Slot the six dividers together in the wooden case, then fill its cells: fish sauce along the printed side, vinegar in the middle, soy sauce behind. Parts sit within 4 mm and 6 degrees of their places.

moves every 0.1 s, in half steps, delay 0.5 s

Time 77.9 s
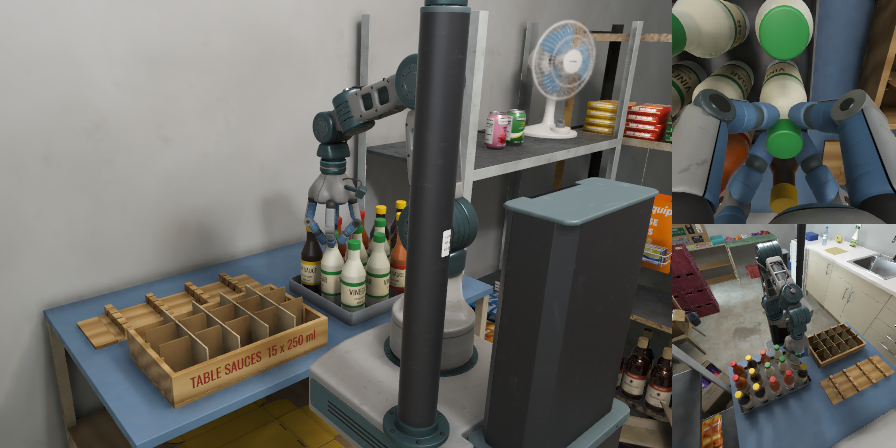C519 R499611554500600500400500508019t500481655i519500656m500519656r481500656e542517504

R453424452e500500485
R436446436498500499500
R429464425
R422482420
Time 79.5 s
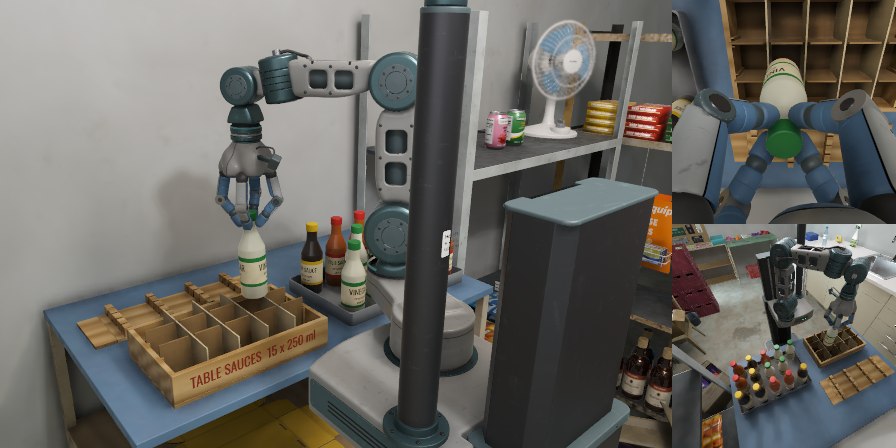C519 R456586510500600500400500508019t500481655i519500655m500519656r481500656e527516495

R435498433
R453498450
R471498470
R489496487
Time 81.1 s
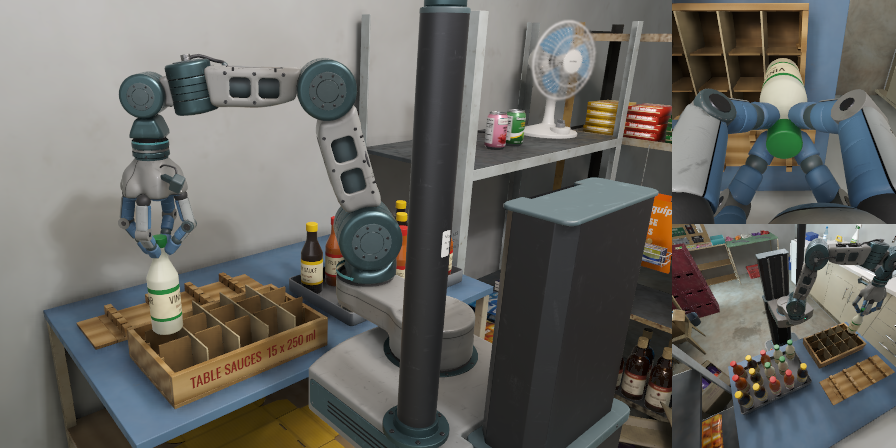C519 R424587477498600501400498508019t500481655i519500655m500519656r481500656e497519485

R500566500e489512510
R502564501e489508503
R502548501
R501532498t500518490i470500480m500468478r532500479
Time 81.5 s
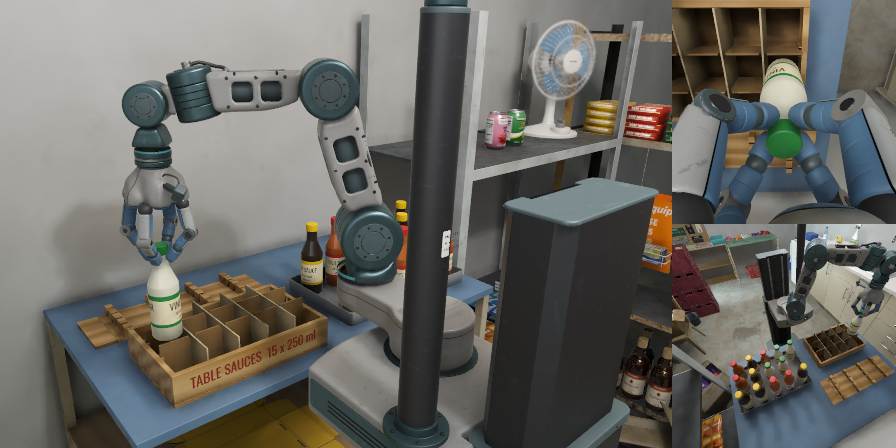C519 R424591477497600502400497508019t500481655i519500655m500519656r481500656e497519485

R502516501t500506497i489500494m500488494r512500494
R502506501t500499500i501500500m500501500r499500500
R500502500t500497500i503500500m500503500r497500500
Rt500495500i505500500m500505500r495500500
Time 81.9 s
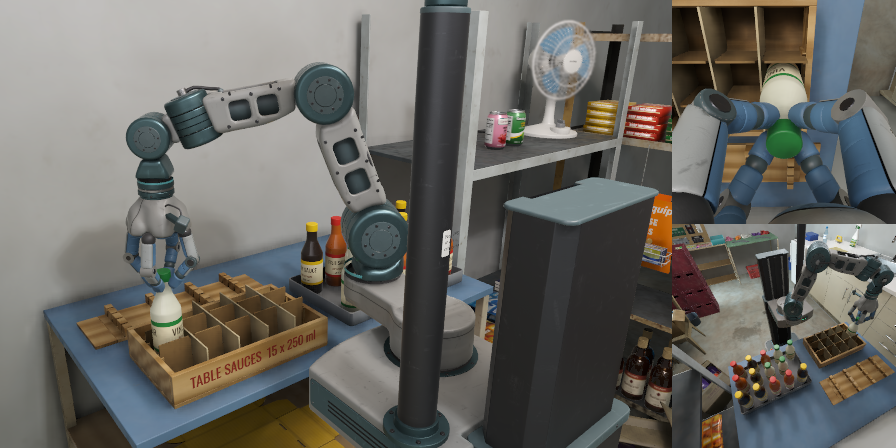C519 R424605478498600502400498508019t500481655i519500655m500519656r481500656e495521486

Rt500492501i507500501m500508500r492500500
Rt500492502i507500501m500507501r492500501
R502498501t500496502i505500501r495500501
R500486500i503500501
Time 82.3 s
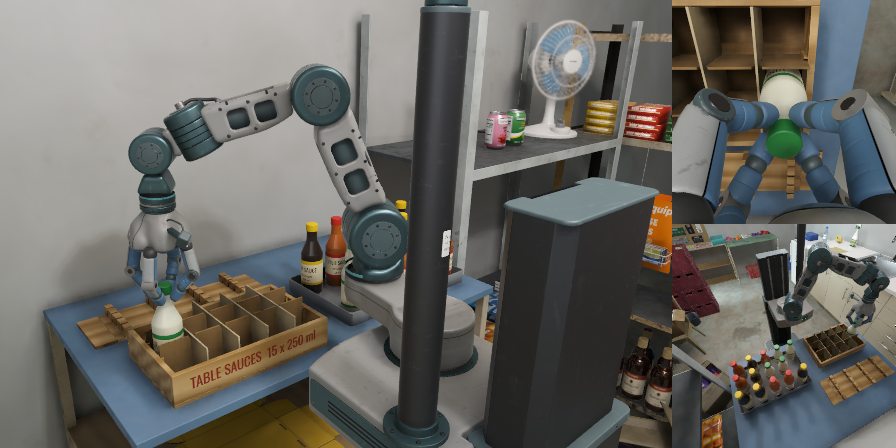C519 R424610477497600502400497508021t500480655i520500656m500520656r480500656e494522486

R500470500
R500444500
R503424503t500499500
R510428515
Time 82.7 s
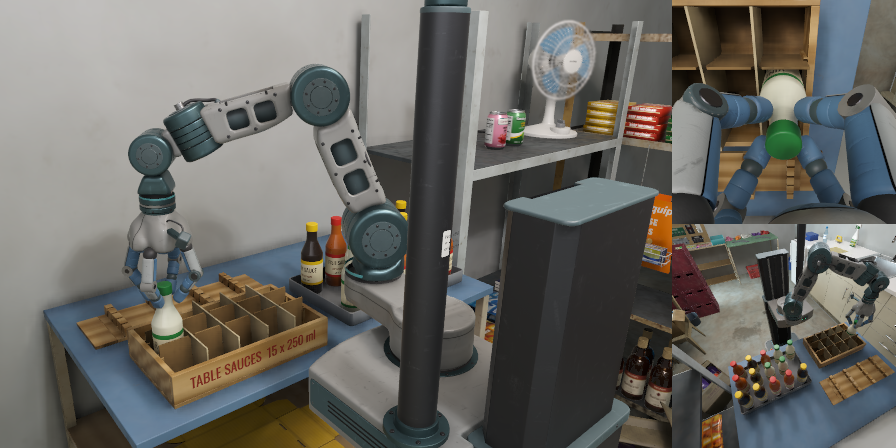C519 R424610477497600502400497508036t500472656i526500656m500527657r473500657e494522486

R522446533
R537474557
R551494575499500498500
R558504586
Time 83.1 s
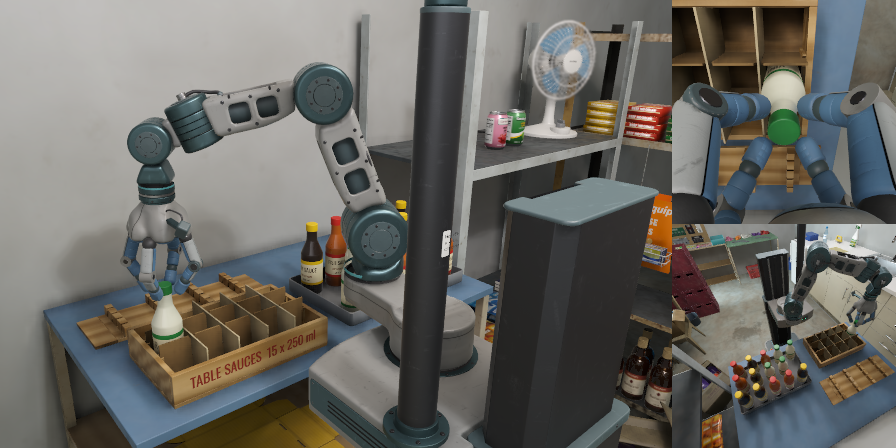C519 R424604477497600501400497508039t500471657i529500657m500529657r471500657e495521486

R561506590
R561508590
R562508589499500498500
R562506589
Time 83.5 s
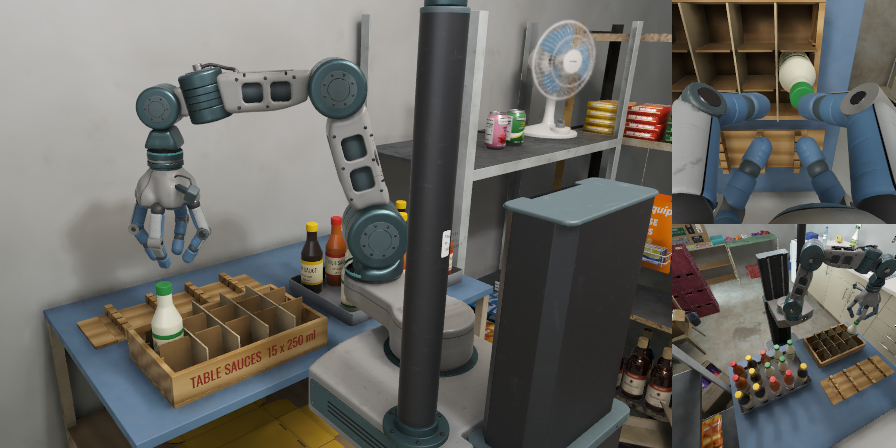C519 R429592484497600501400497508040t500470657i529500657m500529657r471500657e502519488

R561506590
R561508590501500498500
R561508590
R561506590
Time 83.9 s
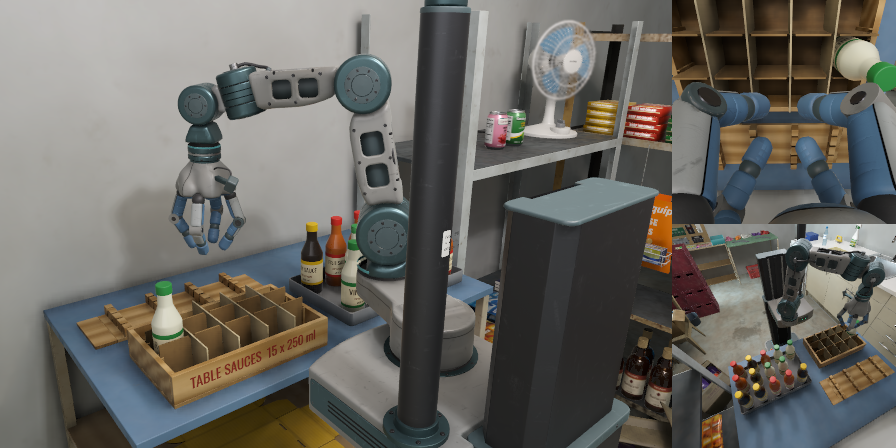C519 R441593503498600501400498508040t500470657i529500657m500529657r471500657e514517495

R562506589
R562506589
R561508590501502498500
R561508590
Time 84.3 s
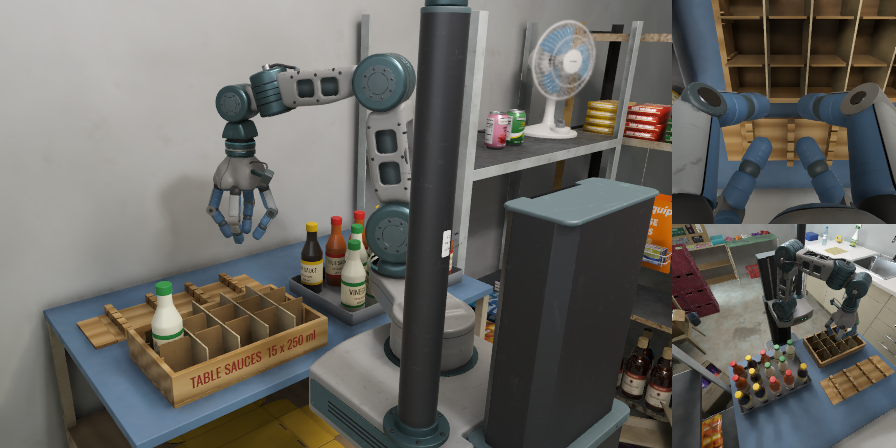C519 R455595522499600500400499508040t500470657i529500657m500529657r471500657e523517499

R560508588
R557506583
R552504576
R539504556e511510528
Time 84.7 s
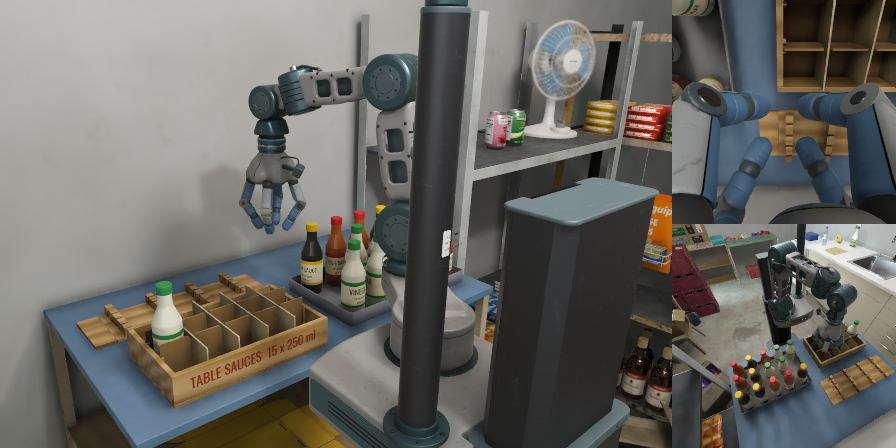C519 R468596542499600499400499508040t500470657i529500657m500529657r471500657e528517503

R524504535
R510500515
hold
hold
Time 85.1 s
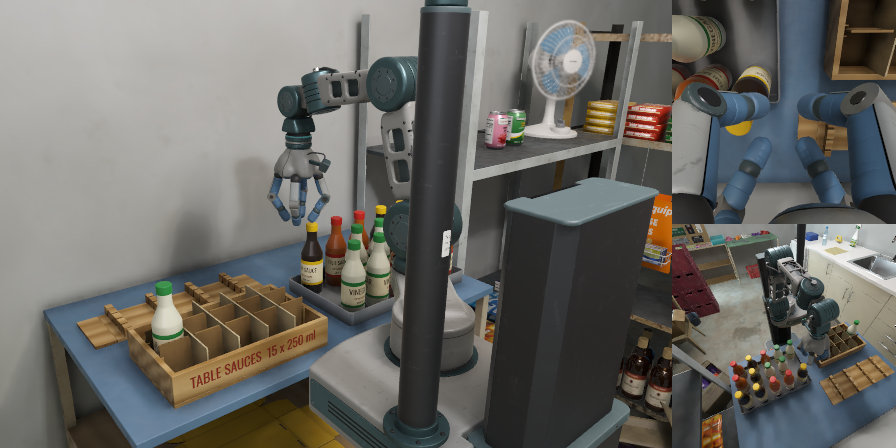C519 R481598560500600499400500508040t500470657i529500657m500529657r471500657e530519510

hold
R498518499
R496536499501498498500
R498548499
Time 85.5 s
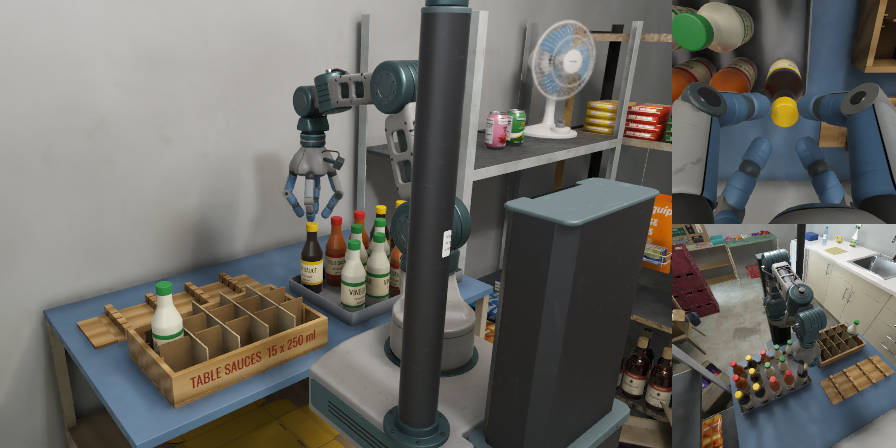C519 R487599569500600499400500508040t500470657i529500657m500529657r471500657e532520514

R500552500t500506500i494500500m500495500r505500500
R502538501t500505499i496500499m500496499r504500499
R500518500t500513495i481500492m500481492r519500492
Rt500505500i496500500m500496500r504500500
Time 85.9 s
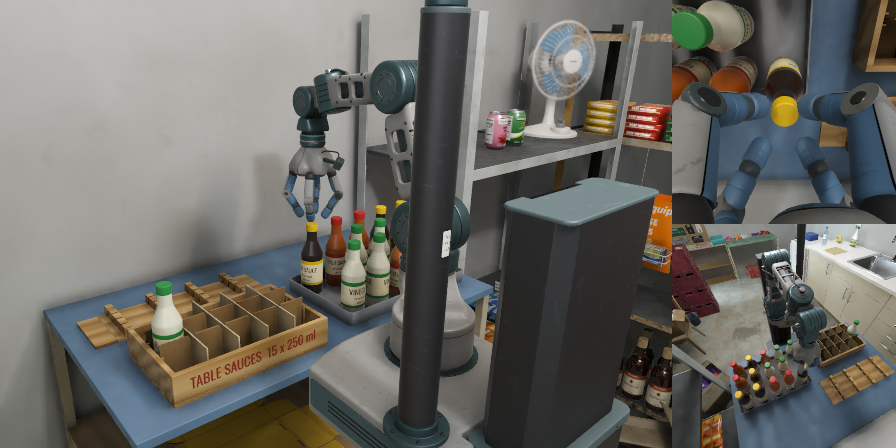C519 R487600569500600500400500508040t500470657i529500657m500529657r471500657e531520514

Rt500501502i502500502m500504502r498500502
R501500498t500506497i488500495m500488495r512500495
Rt500518489i470500482m500470482r530500482
R500500500t500522486i465500476m500464476r535500476
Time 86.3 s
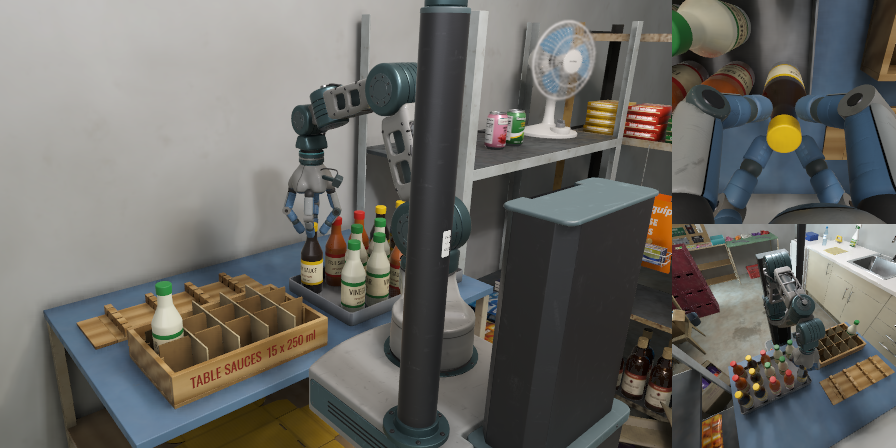C519 R487610569501600500400501508033t500474657i526500657m500526657r474500657e530522516

R500494500m500467477
R500482500m500467477
R500466500i467500476m500467476r533500476
R497438497t500520488i466500476m500466476r534500476
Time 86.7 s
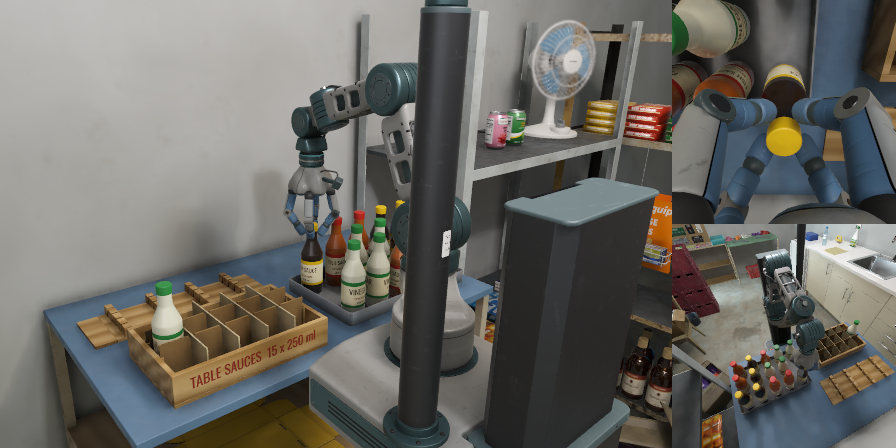C519 R486610569501600500400501508025t500479657i522500657m500523656r478500656e530522516

R490414489t500522486i464500473m500464473r536500473
R473410470m500463473
R454424449500500500500
R437446432m500463472
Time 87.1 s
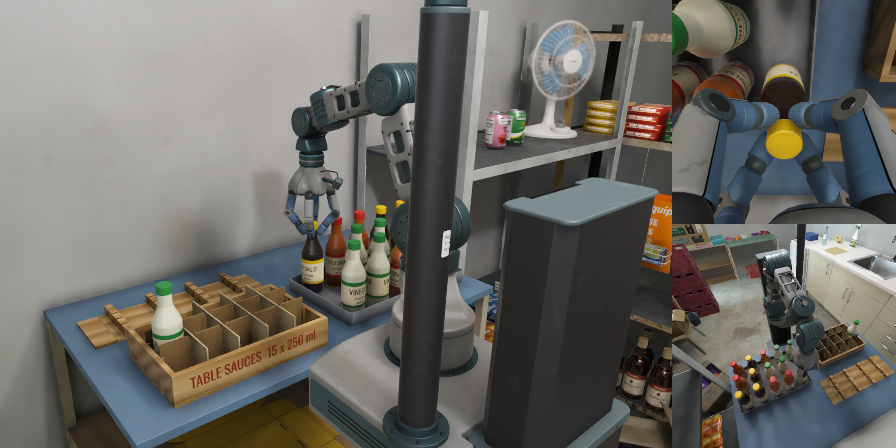C519 R486609569501600500400501508020t500481655i519500655m500519655r481500655e530522516

R430466422
R426482419
R424492418
R424496418
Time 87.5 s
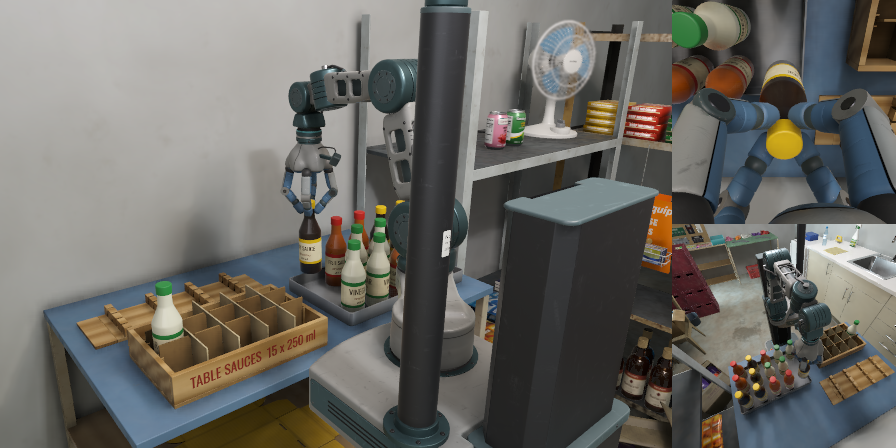C519 R484594566500600500400500508019t500481654i519500655m500519655r481500655e530520512

R425498416
R425498416
R424498418
R426496419
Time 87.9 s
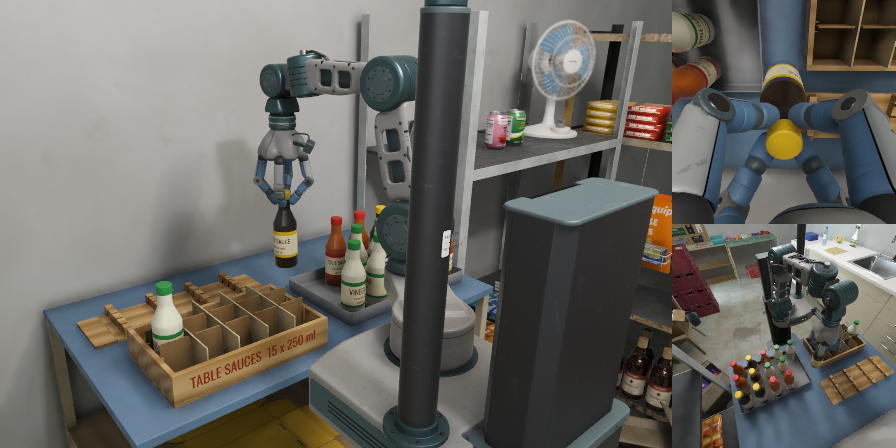C519 R469586550500600500400500508019t500481654i519500655m500519655r481500655e526518506

R426496419e452508487
R424496418
R424498418
R424498418
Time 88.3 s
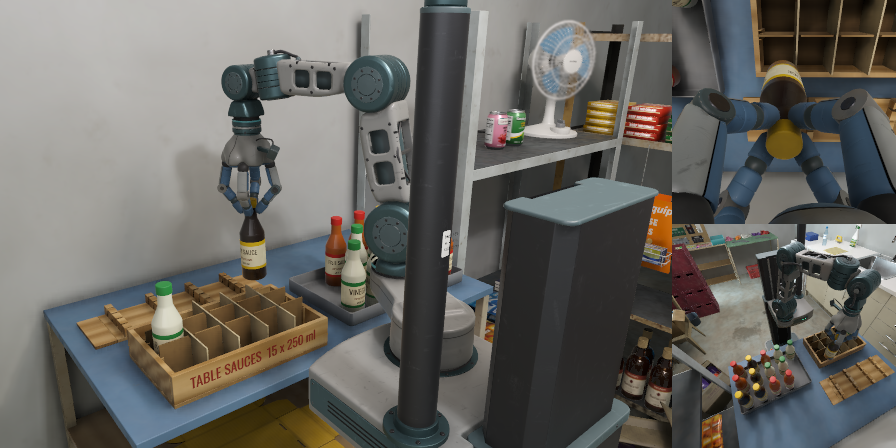C519 R453586533501600500400501508019t500481654i519500655m500519655r481500655e518518501

R426498419
R431498424
R438498430
R454498447t500521487i464499473r536499473
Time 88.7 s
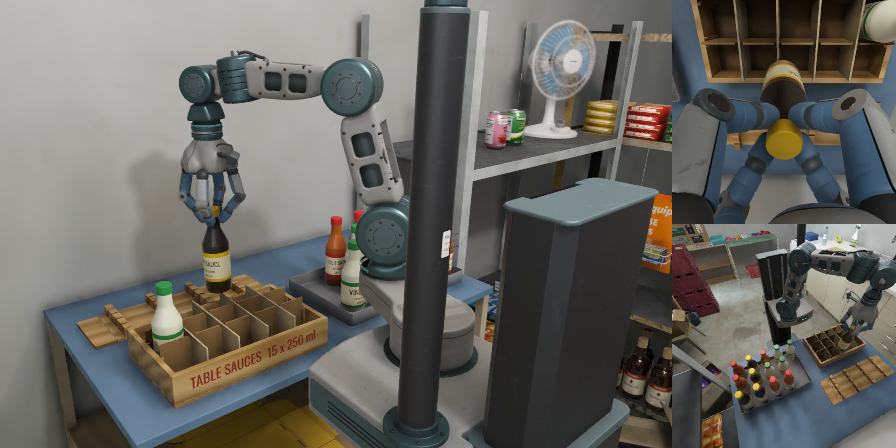C519 R437586515501600500400501508019t500481654i519500655m500519655r481500655e506520498

R471496468
R487496486
hold
Ri464499472r536499473
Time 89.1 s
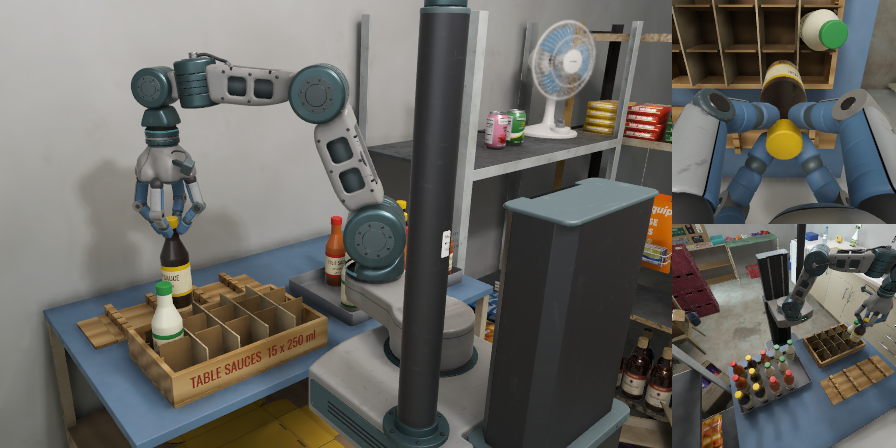C519 R421586498501600500400501508019t500481654i519500655m500519655r481500655e492522491

hold
Ri464499472r536499472
Ri464499472r536499472
R502502501499500502500i464499472r536499472
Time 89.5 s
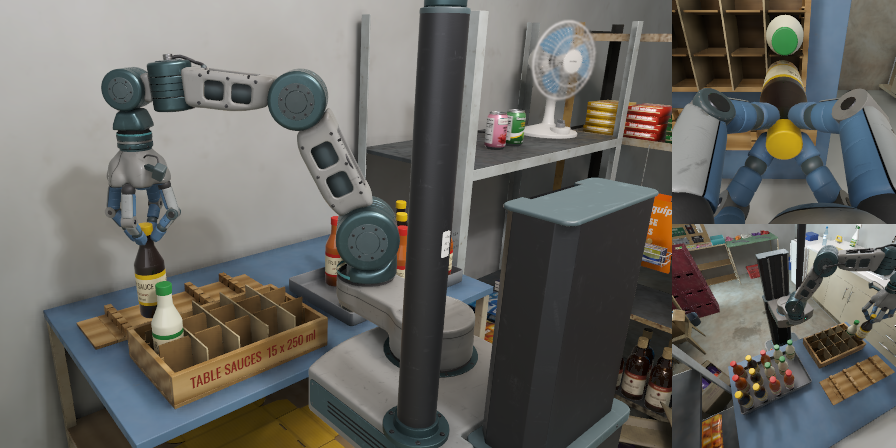C519 R414586490501600500400501508019t500481654i519500655m500519655r481500655e485524488

R502512501501500504500i464499472r536499472
R504520501i464499472r536499472
R502524501499500502500i464499472r536499472
R500534500i464499472r536499472
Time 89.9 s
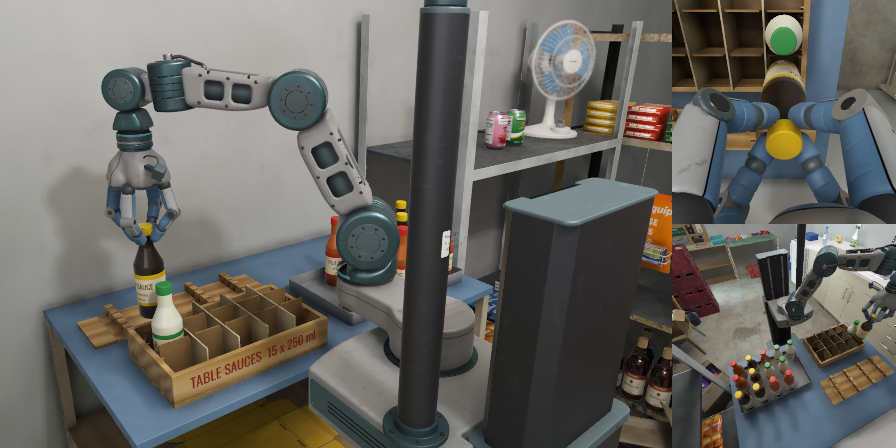C519 R414586490500600500400500508019t500481654i519500655m500519655r481500655e485524488

R500550500i464499472m500463471r536499472
R500562500i464499472r536499472
R502566501i464499472r536499472
R502556501i464498472r536498472
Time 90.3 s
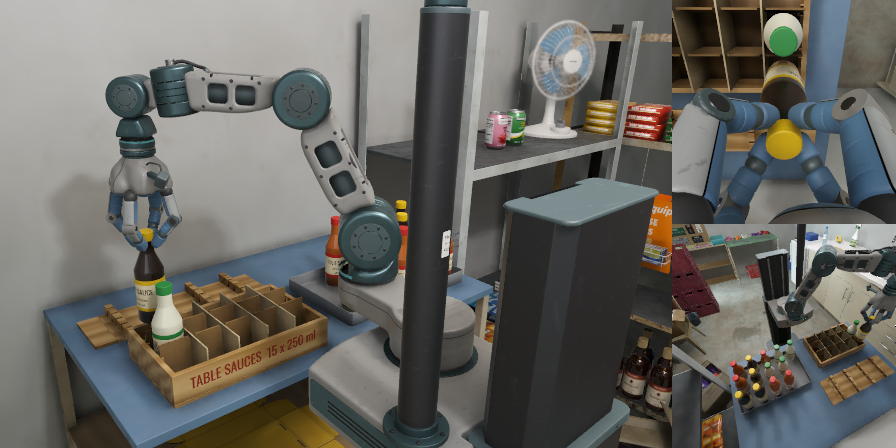C519 R414590490499600500400499508019t500481654i519500655m500519655r481500655e487523488

R502538501i464498472r536498472
R501524498t500511494i480499488m500479488r520499488
R502512501t500500499i501500500m500501500r500500501
R500502500t500498500i502500500m500502500r498500500
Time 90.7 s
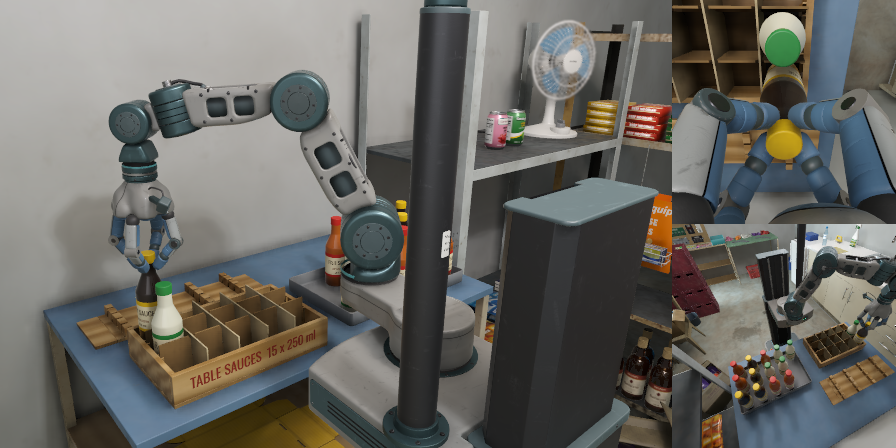C519 R413602490498600500400498508019t500481654i518500655m500519655r481500655e486524489

Rt500497500i503500500m500503500r497500500
hold
hold
Ri501500500m500501500r499500500
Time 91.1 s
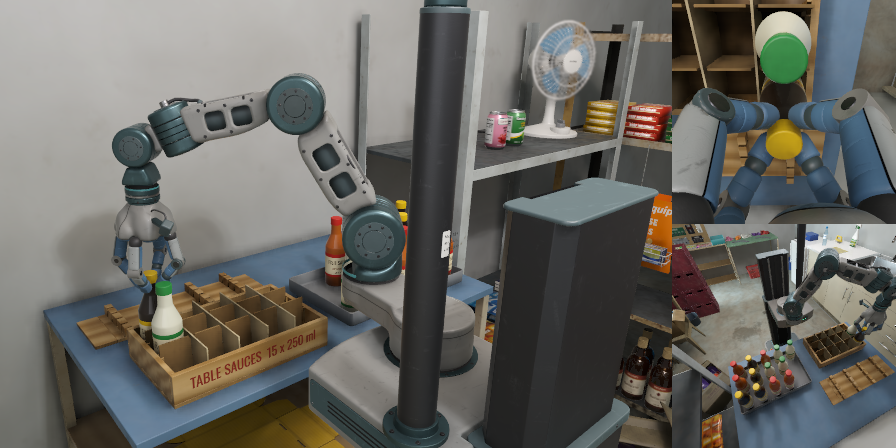C519 R414610490498600500400498508020t500481654i519500655m500519655r481500655e484526489

R502492501t500497501i504500501m500504501r496500501
R502478501t500495503i505500502m500505502r495500502
R500454500t500494503i506500502m500505502r495500502
R500428500
R510420509m500502501r498500501
R524434525t500499500
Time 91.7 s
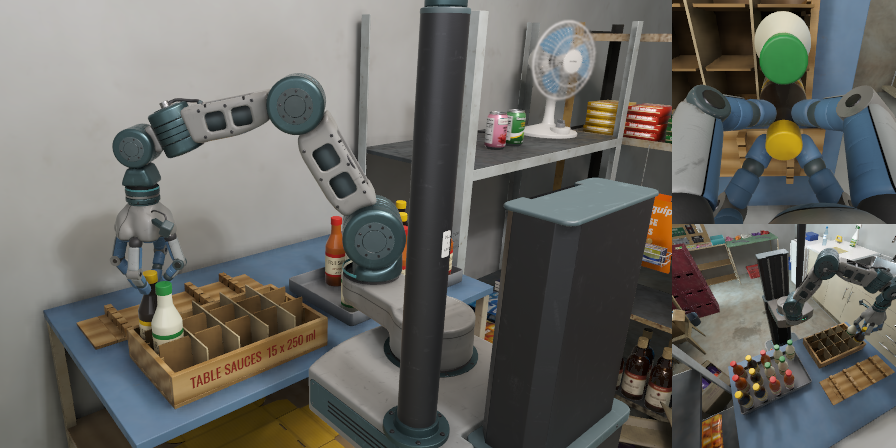C519 R414610490498600500400498508027t500477654i523500655m500523655r477500655e484526489

R542460546t500499500m500501500r499500500
R559484565m500501500r499500500
R573496577501500498500
R578498580
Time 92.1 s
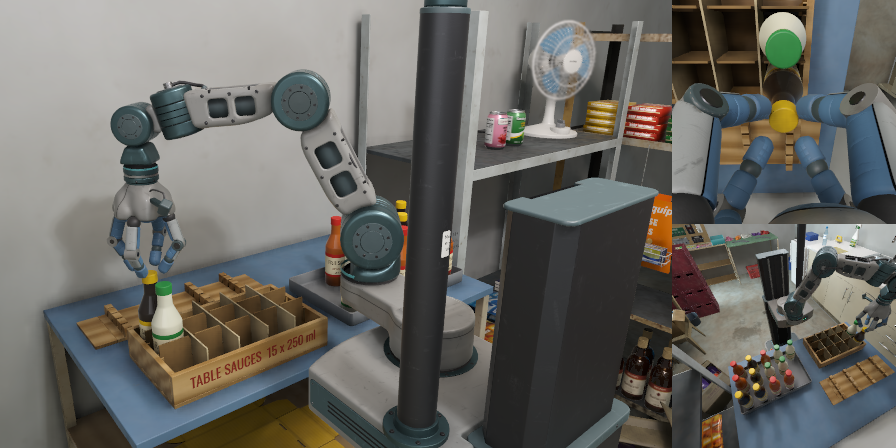C519 R414598490498600500400498508038t500472657i528500657m500528657r472500657e486524489

R580500581e566492532
R578500582
R580500583
R578500580501500498500
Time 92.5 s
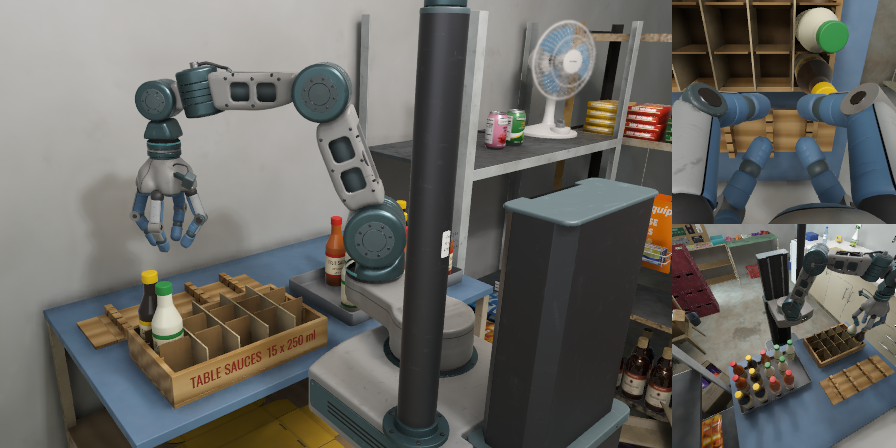C519 R424591501498600500400498508040t500471657i529500657m500529657r471500657e495521492

R578500582
R578500582
R578500582
R578498582
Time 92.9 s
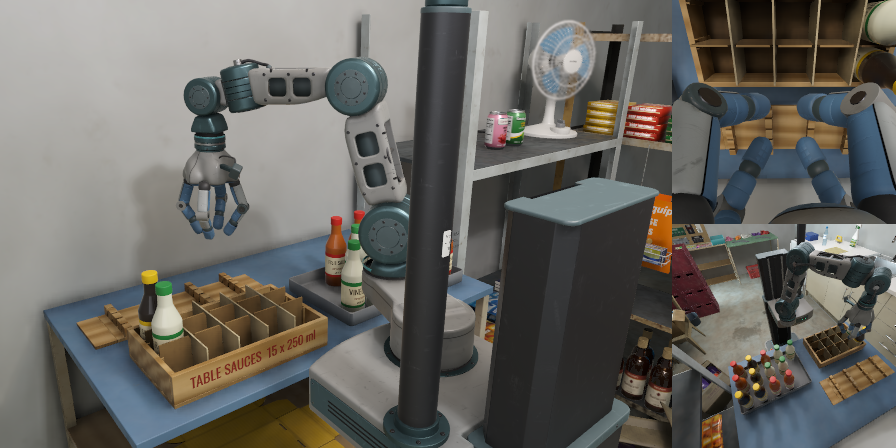C519 R439591516498600500400498508040t500470657i529500657m500529657r471500657e510519499

R578500582501502498500
R578500580
R578500580501500498500
R578500582
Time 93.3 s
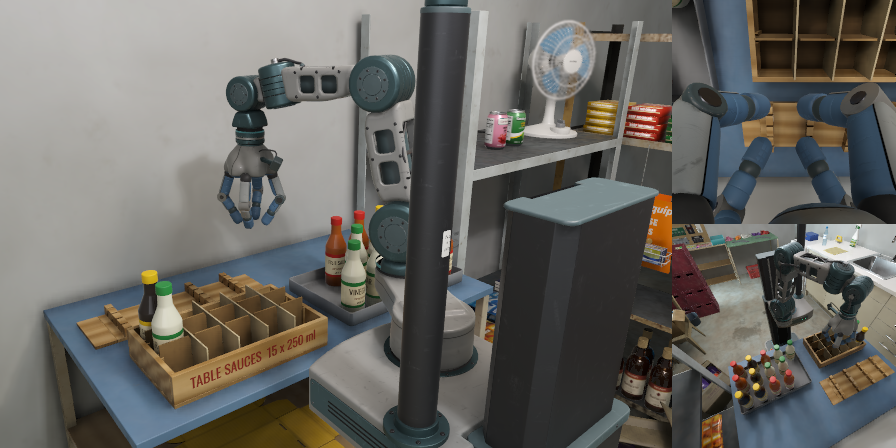C519 R458591536499600500400499508040t500470657i529500657m500529657r471500657e521518502

R578504582
R578506582
R575512578
R570522572e521514539
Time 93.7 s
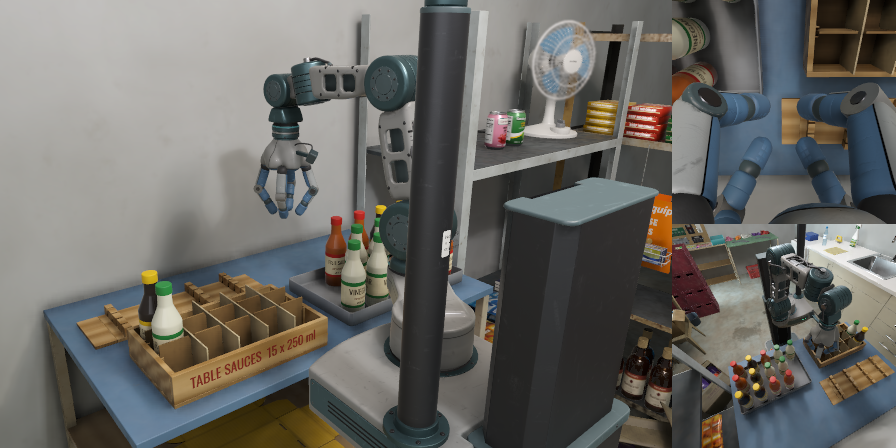C519 R475591554499600500400499508040t500470657i529500657m500529657r471500657e529518506

R554528555
R533528533
R511520513
R501510504
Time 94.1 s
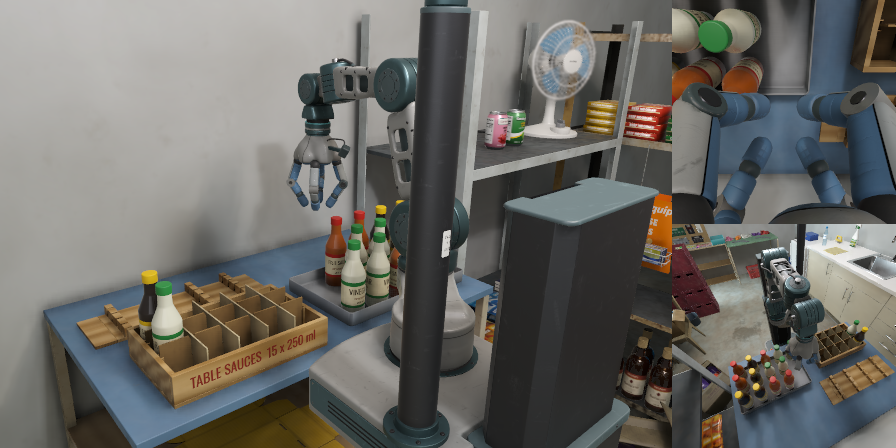C519 R492592571499600500400500508040t500470657i529500657m500529657r471500657e533519512

hold
hold
hold
hold
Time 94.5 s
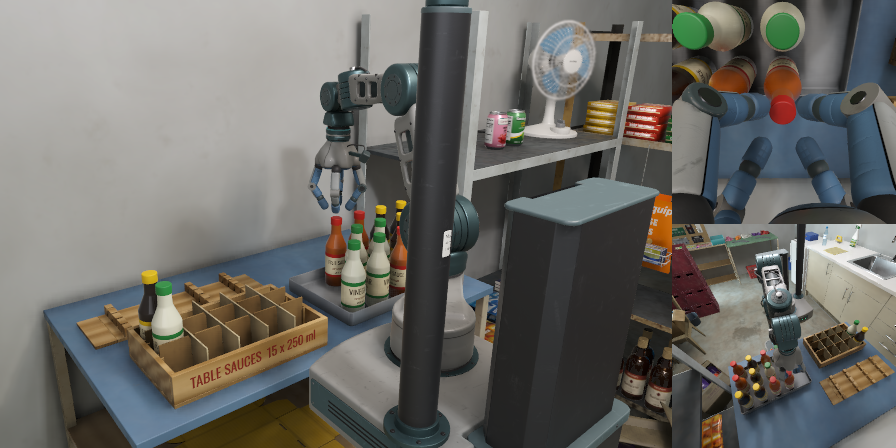C519 R502598581500600499400500508040t500470657i529500657m500529657r471500657e537522519

R501516498
R499534498
R500550500
R500552500t500506500i495500500m500494500r505500500
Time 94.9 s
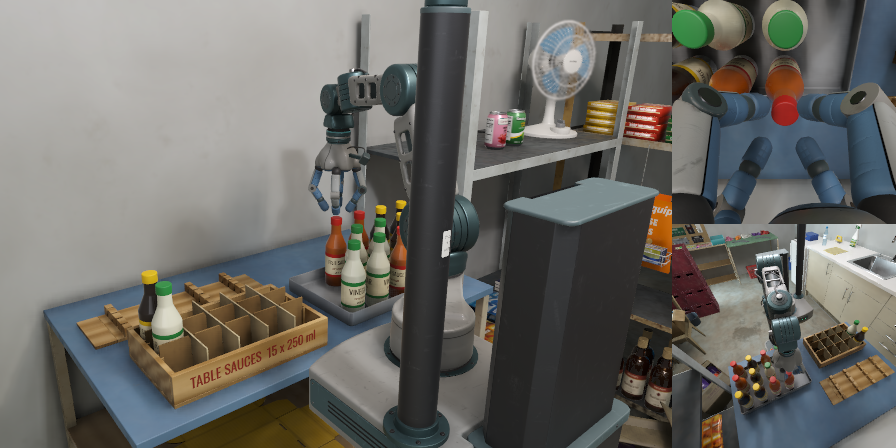C519 R501598582500600500400500508040t500470657i529500657m500529657r471500657e536522519

R500538500t500505499i497500499m500496499r504500499
R500518500t500513495i482500492m500481492r519500492
R500506500t500505500i496500500m500495500r504500500
Rt500499502i503500502m500503502r498500502
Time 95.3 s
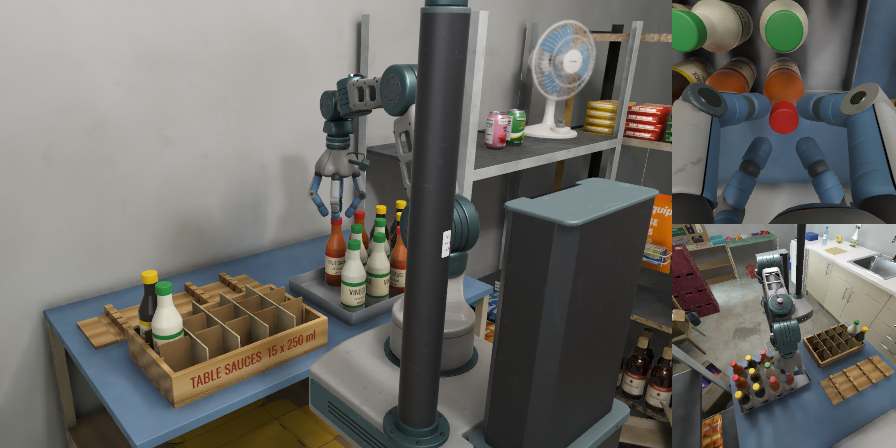C519 R501603582500600500400500508040t500470657i529500657m500529657r471500657e536522520

Rt500507497i488500495m500486494r513500494
Rt500519488i470500481m500469480r531500481
Rt500525484i463500475m500462474r537500475
R501494498t500523486i466500477m500465476
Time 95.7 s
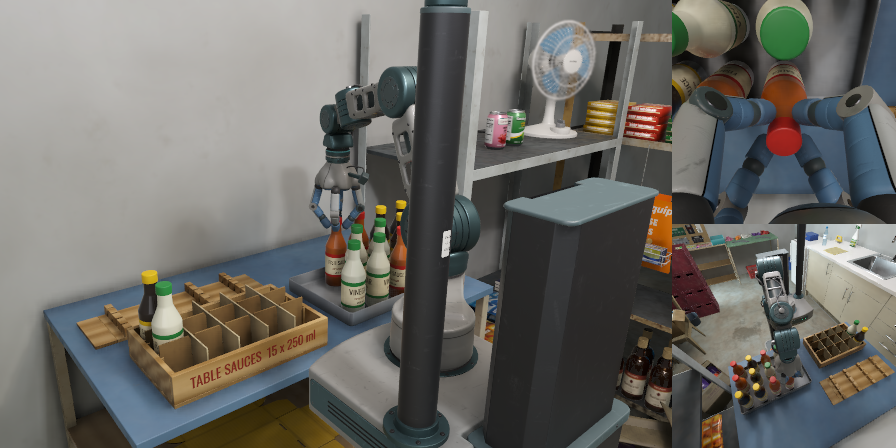C519 R501610582500600500400500508025t500478655i522500655m500522655r478500655e535523522

R501480498i466500477m500465476r535500476
R499464498t500523487m500464475
R497436495t500523486i465500475m500463474r536500474
R491412487t500525485i463500473m500461472r538500472
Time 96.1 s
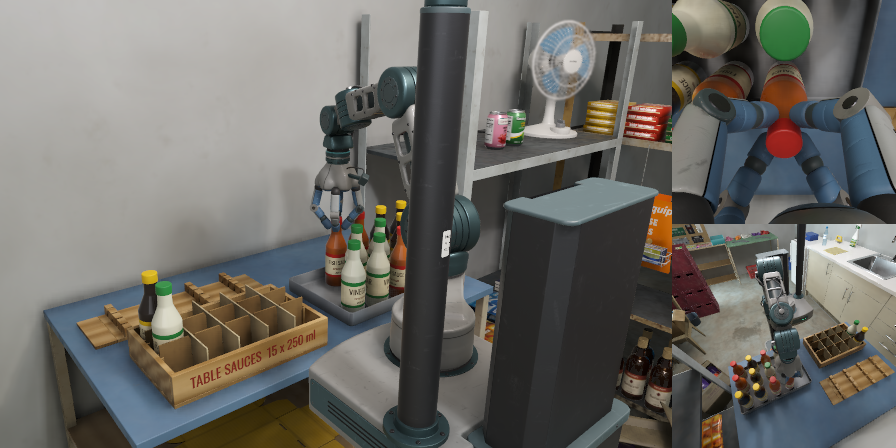C519 R501611582500600500400500508020t500481655i520500655m500520655r481500655e535524522

R479410463i462500472m500461470r539500471
R464424439
R453446417
R446466407
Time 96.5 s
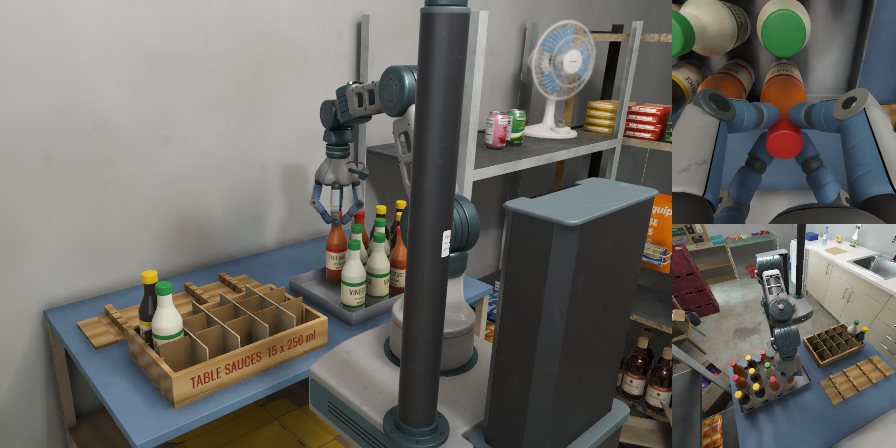C519 R501606581500600500400500508019t500481655i519500655m500519655r481500655e536523521

R445484401
R443492400
R443496400498500499500
R443496402e500498477
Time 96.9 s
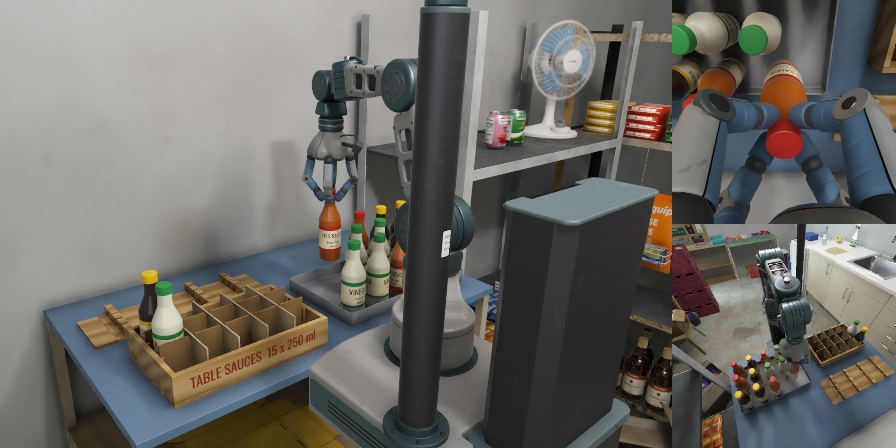C519 R496589572500600501400499508019t500481655i519500655m500519655r481500655e536520513

R441498402
R443498400
R441498400
R441498400
